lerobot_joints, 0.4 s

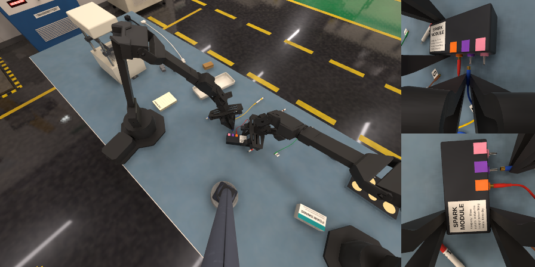R joints 65 38 74 14 59 123, 255 38 16, -11 23 -97, 91 43 0, 43. L joints 46 13 123 58 30 17, 284 111 23, -3 -58 -81, -34 77 -54, 4. Camera -106 35 649, 40 26 -88, 54 -84 0
{"right_j1.pos": 64.7, "right_j2.pos": 38.0, "right_j3.pos": 74.4, "right_j4.pos": 13.6, "right_j5.pos": 58.7, "right_j6.pos": 123.3, "right_grip.pos": 65, "left_j1.pos": 46.2, "left_j2.pos": 13.3, "left_j3.pos": 123.3, "left_j4.pos": 57.7, "left_j5.pos": 30.4, "left_j6.pos": 17.4, "left_grip.pos": 5}

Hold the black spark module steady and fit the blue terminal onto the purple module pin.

{"right_j1.pos": 64.7, "right_j2.pos": 38.0, "right_j3.pos": 74.4, "right_j4.pos": 13.6, "right_j5.pos": 58.7, "right_j6.pos": 123.3, "right_grip.pos": 59, "left_j1.pos": 46.5, "left_j2.pos": 13.2, "left_j3.pos": 123.4, "left_j4.pos": 58.0, "left_j5.pos": 30.1, "left_j6.pos": 17.5, "left_grip.pos": 0}
